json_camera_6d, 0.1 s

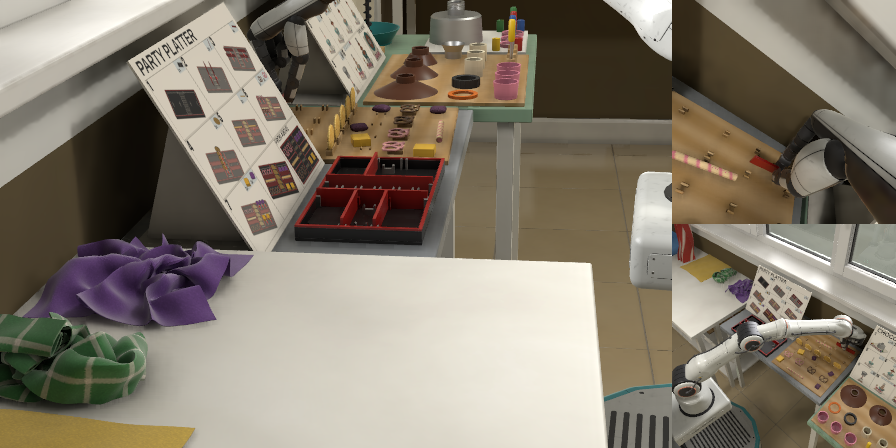R -102 -244 2018, 4 93 35, -97 -5 23, 0, tips 21 52 177, 24 71 178, 9 64 89, -14 61 79, -31 60 72. Base. Camera 1266, -4 -93 -35
{"arm": {"position": [-0.102, -0.244, 2.018], "rotation": [-0.236, 0.352, -0.906, -0.971, -0.050, 0.234], "gripper": 0.000, "thumb": [0.021, 0.052, 0.177], "index": [0.024, 0.071, 0.178], "middle": [0.009, 0.064, 0.089], "ring": [-0.014, 0.061, 0.079], "little": [-0.031, 0.060, 0.072]}, "base": [0.000, 0.000, 0.000]}

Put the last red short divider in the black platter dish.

{"arm": {"position": [-0.101, -0.259, 2.009], "rotation": [-0.236, 0.353, -0.905, -0.971, -0.050, 0.234], "gripper": 0.000, "thumb": [0.024, 0.068, 0.172], "index": [0.025, 0.065, 0.176], "middle": [0.009, 0.064, 0.089], "ring": [-0.014, 0.061, 0.079], "little": [-0.030, 0.059, 0.073]}, "base": [0.000, 0.000, 0.000]}
